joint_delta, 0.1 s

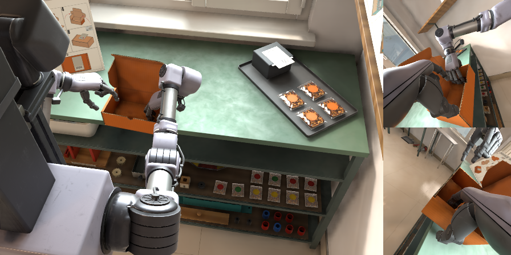R joints 49 -9 59 30 -101 -74, 625 -86 818, 1 -2 -100, 2 100 -2, 56, tips 15 12 124, 24 81 126, 5 84 125, -14 82 122, -36 83 110. L joints 33 0 99 52 -95 -39, 591 95 921, 12 -37 -92, -41 83 -38, 42, tips 15 -7 124, 24 -86 126, 5 -43 74, -11 -40 66, -27 -37 59. Torso joints 357. Base. Camera -281 -364 1866, 64 12 -76, 16 -99 -2

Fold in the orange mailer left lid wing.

R482491493461508493503t500500500i500500500m500507503r500501500l500501500 L534436434395448459502t500501500i500499500m500500500r500500500l500500500 T499 B500500500
